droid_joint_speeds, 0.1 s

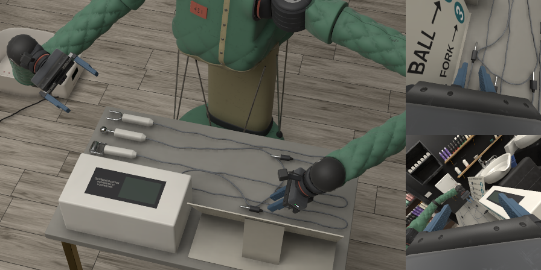R joints 46 33 -16 117 -80 64 3, 717 -110 330, 20 97 -12, 88 -23 -42, 110. L joints 74 84 -78 115 -64 63 -55, 642 429 60, 13 -59 -80, -98 -21 0, 27. Torso joints 525. Camera 1683 737 1595, -58 -29 -76, -44 90 -1

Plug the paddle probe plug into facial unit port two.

[0.00, 0.00, 0.00, 0.00, 0.00, 0.00, 0.00, 0.00, -0.06, 0.00, -0.03, 0.02, -0.06, -0.12, 0.07, 0.81, 0.000]
